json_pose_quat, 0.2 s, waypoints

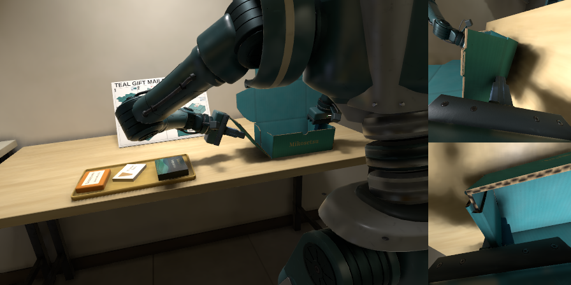R 499 -177 26, 30 4 -95, -3 100 3, 9. L 486 132 80, 4 -91 -41, -2 41 -91, 0. Base. Camera -395 394 380, 93 -17 -33, -21 -97 -8
{"right": {"position": [0.499, -0.177, 0.026], "rotation": [0.154, -0.013, 0.988, 0.016], "gripper": 0.009}, "left": {"position": [0.486, 0.132, 0.080], "rotation": [0.011, -0.020, 0.841, -0.541], "gripper": 0.000}, "base": [0.000, 0.000, 0.000]}

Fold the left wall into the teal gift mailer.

{"right": {"position": [0.498, -0.178, 0.015], "rotation": [0.153, -0.014, 0.988, 0.009], "gripper": 0.000}, "left": {"position": [0.488, 0.115, 0.085], "rotation": [0.010, -0.021, 0.872, -0.489]}}
